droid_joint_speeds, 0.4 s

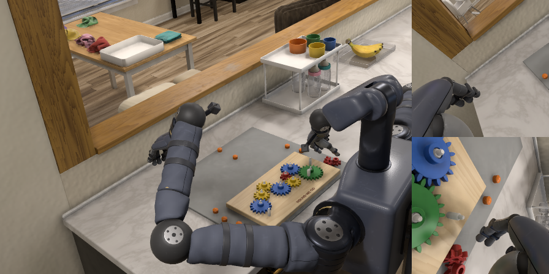R joints 77 84 -85 132 -130 101 -128, 361 -445 70, -40 -44 -80, 90 -34 -26, 70, tips 15 5 125, 24 89 126, 6 92 126, -10 40 66, -22 39 60. L joints 103 43 -68 104 77 -95 51, 540 159 320, 0 0 -100, -99 13 0, 96, tips 15 12 123, 21 -106 124, 4 -106 125, -13 -107 122, -28 -104 102. Torso joints 722. Base. Camera -274 998 1109, 55 -66 -52, -80 -59 -10

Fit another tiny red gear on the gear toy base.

[-0.02, 0.19, 0.03, 0.07, 0.01, -0.17, 0.42, 0.58, 0.000, 0.021, -0.001, 0.000, -0.024, 0.000, 0.000, -0.025, 0.000, 0.000, 0.000, 0.000, 0.000, 0.000, 0.000, 0.00, 0.00, 0.00, 0.00, 0.00, 0.00, 0.00, 0.00, 0.000, 0.000, 0.000, 0.000, 0.000, 0.000, 0.000, 0.000, 0.000, 0.000, 0.000, 0.000, 0.000, 0.000, 0.000, 0.000, 0.000, 0.000, 0.000]
